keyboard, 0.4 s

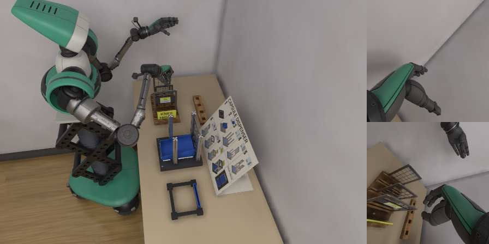R -59 933 1111, 44 89 6, 6 -9 99, 18, tips 15 30 124, 24 63 126, 6 63 125, -10 41 66, -21 39 60. L -44 773 1406, 92 -3 -38, -36 28 -89, 96, tips 15 12 123, 21 -106 124, 4 -106 125, -13 -107 122, -28 -104 102. Base. Camera 1209, 2 75 66, 100 -3 0

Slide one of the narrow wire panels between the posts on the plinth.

R> a26 f10 w45 q13
